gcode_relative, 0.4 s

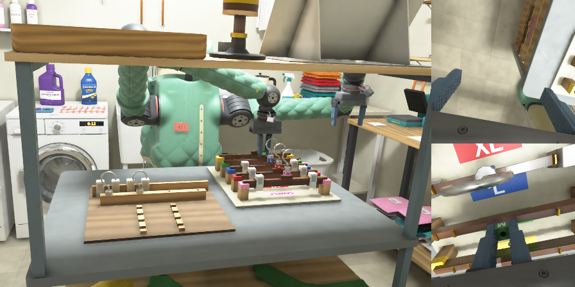R 544 204 105, 0 0 -100, 0 -100 0, 17. L 516 565 208, 0 0 -100, 0 -100 0, 110. Base. Camera 1830 -345 500, -93 26 -26, 26 97 5

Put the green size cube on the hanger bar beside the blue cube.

T1 G91 G1 X0.7 Y-0.2 Z-4.3 A0.0 B0.0 C0.0 S0.0
